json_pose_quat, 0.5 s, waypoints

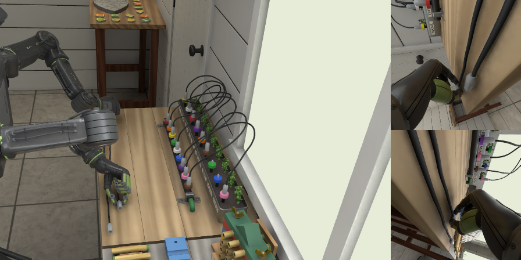R 414 -123 12, 1 -79 -61, 100 0 1, 1, tips 15 36 124, 16 59 125, 6 44 72, -10 40 64, -21 39 57. L 423 422 12, 0 79 -61, -100 -1 0, 1, tips 15 -35 124, 16 -59 126, 6 -44 73, -10 -40 65, -21 -39 58. Base. Camera 327 -1168 936, 24 82 -53, 97 -23 9
{"right": {"position": [0.414, -0.123, 0.012], "rotation": [0.316, 0.637, 0.632, -0.308], "gripper": 0.001, "thumb": [0.015, 0.036, 0.124], "index": [0.016, 0.059, 0.125], "middle": [0.006, 0.044, 0.072], "ring": [-0.010, 0.040, 0.064], "little": [-0.021, 0.039, 0.057]}, "left": {"position": [0.423, 0.422, 0.012], "rotation": [0.311, -0.638, 0.632, 0.311], "gripper": 0.001, "thumb": [0.015, -0.035, 0.124], "index": [0.016, -0.059, 0.126], "middle": [0.006, -0.044, 0.073], "ring": [-0.010, -0.040, 0.065], "little": [-0.021, -0.039, 0.058]}, "base": [0.000, 0.000, 0.000]}

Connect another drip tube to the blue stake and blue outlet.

{"right": {"position": [0.415, -0.120, 0.030], "rotation": [0.309, 0.650, 0.628, -0.296], "gripper": 0.000, "thumb": [0.017, 0.053, 0.117], "index": [0.019, 0.041, 0.118], "middle": [0.006, 0.044, 0.067], "ring": [-0.010, 0.040, 0.059], "little": [-0.021, 0.039, 0.054]}, "left": {"position": [0.423, 0.420, 0.028], "rotation": [0.306, -0.650, 0.628, 0.300], "gripper": 0.000, "thumb": [0.016, -0.043, 0.121], "index": [0.017, -0.051, 0.123], "middle": [0.006, -0.044, 0.067], "ring": [-0.009, -0.040, 0.059], "little": [-0.021, -0.040, 0.054]}}
